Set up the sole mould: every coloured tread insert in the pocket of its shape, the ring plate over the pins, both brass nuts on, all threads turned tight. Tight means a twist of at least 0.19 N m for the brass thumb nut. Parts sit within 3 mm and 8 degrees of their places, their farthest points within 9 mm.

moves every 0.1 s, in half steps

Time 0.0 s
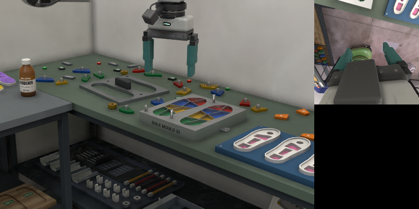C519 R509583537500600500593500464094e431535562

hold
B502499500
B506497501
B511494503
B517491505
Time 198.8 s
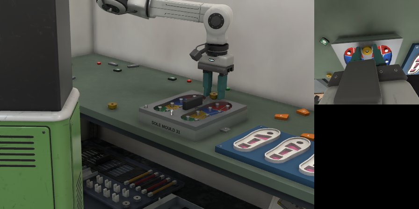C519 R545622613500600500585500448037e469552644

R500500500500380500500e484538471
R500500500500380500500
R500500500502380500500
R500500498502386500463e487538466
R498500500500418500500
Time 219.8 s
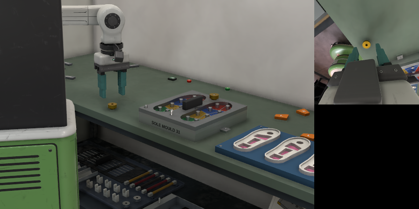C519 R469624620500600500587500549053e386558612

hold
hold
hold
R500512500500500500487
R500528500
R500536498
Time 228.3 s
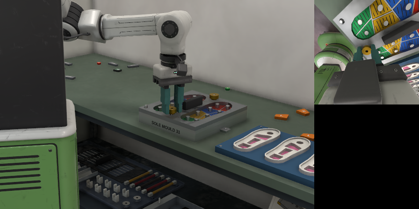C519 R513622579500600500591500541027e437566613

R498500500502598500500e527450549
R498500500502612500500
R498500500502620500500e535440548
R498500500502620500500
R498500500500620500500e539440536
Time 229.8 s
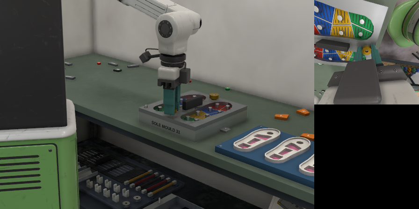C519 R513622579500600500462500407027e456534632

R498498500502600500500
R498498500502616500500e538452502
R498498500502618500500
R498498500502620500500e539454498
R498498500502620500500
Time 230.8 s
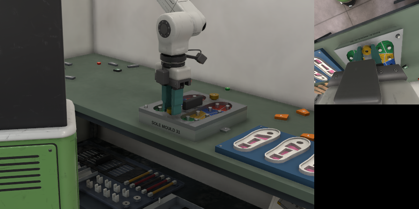C519 R513622579500600500438500578027e474513631

R498500500500612500510
R498500500500582500509e507492497
R498500500500546500500e491508505
R500498500500518500500
R502498500500506500500
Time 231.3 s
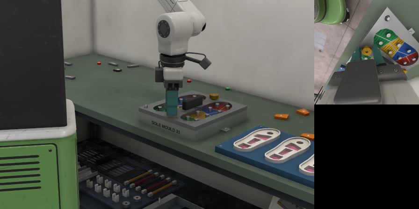C519 R512622579500600500495500600036e475511630

hold
R500500500
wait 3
R500500500500466500500
R500500500500430500500
R500500500500404500500
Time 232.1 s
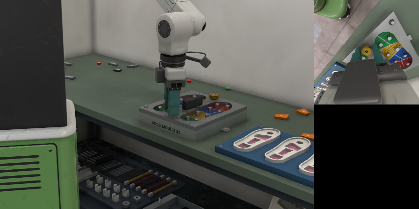C519 R512622579500600500472500596036e473513631

R500498498500390500500e474530508
R500498500500384498500
R500500500500384500500
R498500498500384500500e471538504
R500500500502384500500
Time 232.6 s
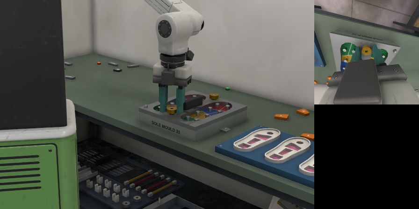C519 R512622579500600500403500525036e465523633

R500500500502384500500
R500500500500384500500e468544497
R500500498500382500500
R500500500500382500500e467546493
R500500500500384500500
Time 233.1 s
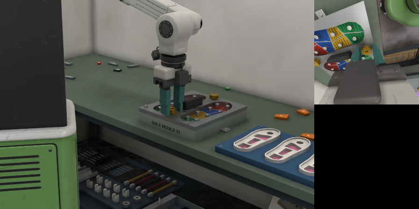C519 R512622579500600500431500427036e456535632

R500498500500384498500
R500500498500384500500e466550483
R500500500500384500500
R500500500500384500500
R498500500500384500500e466554470
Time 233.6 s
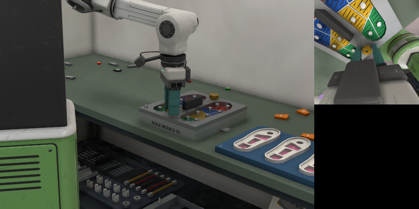C519 R512622579500600500530500405036e446549627

R500500500500384500500
R500500500502384500500e469552463
R500500498500384500500
R500500500500384500500e471554451
R500500500500384500500
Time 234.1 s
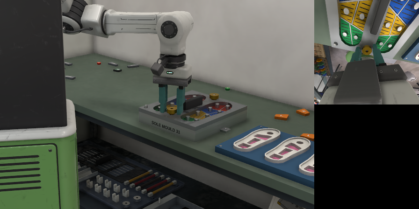C519 R512622579500600500598500480036e438563616

R500498500502390500464e476548446
R500498500502420500500
R500500500500456500500
R500500500500482500500
hold
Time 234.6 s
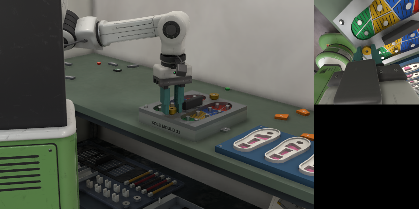C519 R513622579500600500592500540028e434571606

hold
hold
hold
R500500498500534500500
R500500498500570500500e516468543
R498500498500594500500
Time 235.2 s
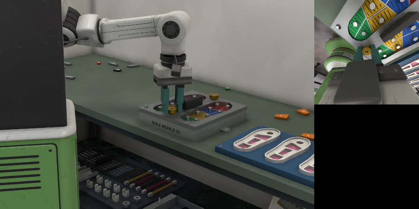C519 R513622579500600500599500517027e436568610

R498500500500606500500e526448557
R498500500500614500500
R498500500500616500500e531442549
R498500498500616500500
R498500500500614500500e535442538
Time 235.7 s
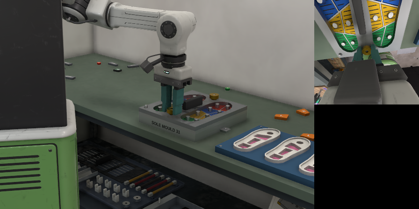C519 R513622579500600500574500433027e443554624

R498500500500614500500
R498500500500614500500
R498500500500616500500e537444524
R498500500500616500500
R498500500500614500500
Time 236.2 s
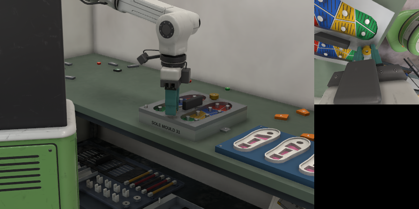C519 R513622579500600500478500402027e453540631

R498500500500614500500e534450513
R498500500502614500500
R498500500502616500500
R498500502500616500500e536452504
R498500502500614500500
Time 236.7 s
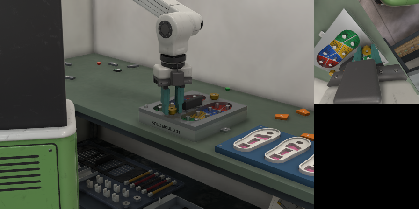C519 R513622578500600499402500480027e462527633

R498500502502614500500
R500500502502614500500e535458495
R500500502500616500500
R500500500500616500500e533460493
R500500500502614500500
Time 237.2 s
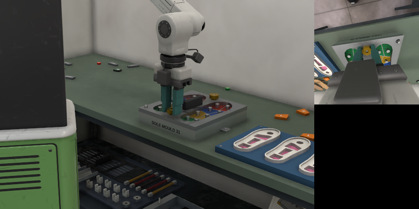C519 R512622578500600500434500575027e470517632

R500500500500608500510
R500500500500578500509e519476493
R500498500500544498500
R500498500500520498500
hold
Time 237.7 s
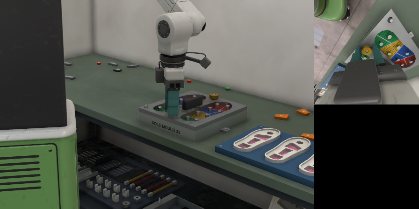C519 R512622578500600500487500599036e475512631

R500500500
hold
hold
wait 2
R500500500500466500500
R500500500500430500500e485518506
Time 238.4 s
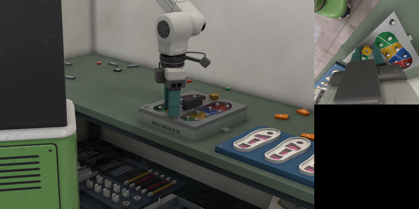C519 R512622579500600500480500598036e474512631

R500500500500406500500
R500498500500394500500e477530506
R500500500500386500500
R500500500500386500500e471536506
R498500500500386500500
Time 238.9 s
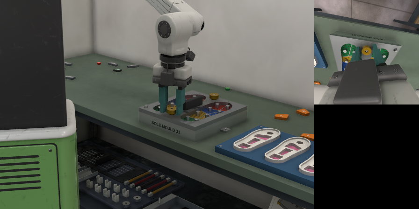C519 R512622579500600500405500530036e467521633

R500498500500386500500e469540501
R500500498500384500500
R500500500500384500500e470542497
R500500500500386500500
R500500500500386500500
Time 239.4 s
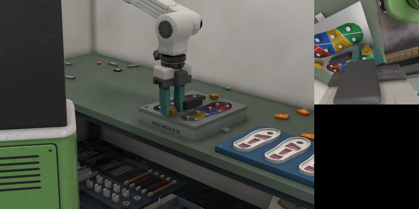C519 R512622579500600500420500440036e458532633

R500500500500386500500e467546489
R500500500500386500500
R500500500500386500500
R498500500500386500500e467552481
R500498500500386500500
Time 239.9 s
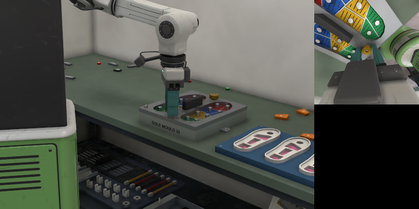C519 R512622579500600500522500402036e449545629

R500500498500386500500e470550473
R500500500500384500500
R500500500502386500500
R500500500502386500500e470554457
R500500498500386500500
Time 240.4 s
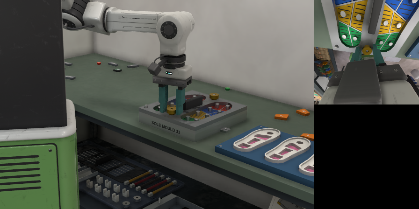C519 R512622579500600500595500470036e440560619

R500500500500386500500e472552449
R500500500500392500464
R500498500502422498500
R500500498502456500500e491518478
R500500500500482500500
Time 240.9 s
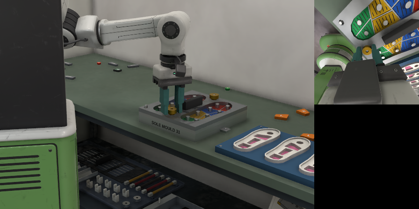C519 R512622579500600500592500539027e435570608

hold
hold
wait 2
R500500500500534500500
R500500500500570500500e516468541
R498500500500598500500
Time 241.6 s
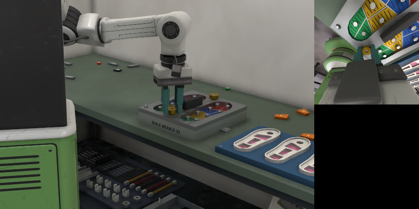C519 R513622579500600500598500518026e436568611

R498500500500610500500e528446555
R498500500500616500500
R498500500500618500500e533442548
R498500500500618500500
R498500500500616500500e535440538
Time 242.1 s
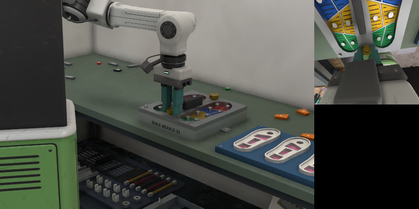C519 R513623579500600500566500425026e444554624

R498500500500616500500
R498500500500618500500
R498500500500618500500e539444524
R498500500500616500500
R498500500500616500500
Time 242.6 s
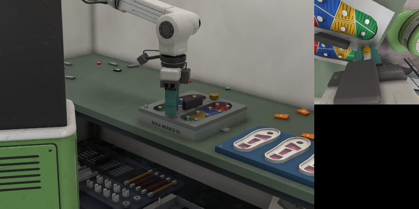C519 R513623579500600500468500405026e453539631

R498500500500612500500e537448512
R498498500502586500500
R498498500502556500500
R498498500500542500500
R498498500500540500500
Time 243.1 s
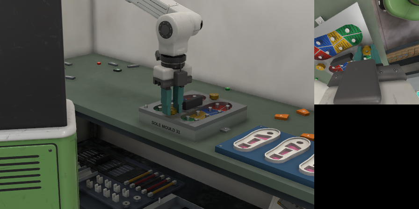C519 R513623578500600500415500448026e459531633

R498498500502538500500
R498498500502542500500
R498498500500570500500e524468502
R498500500500598500500
R498500500500612500500
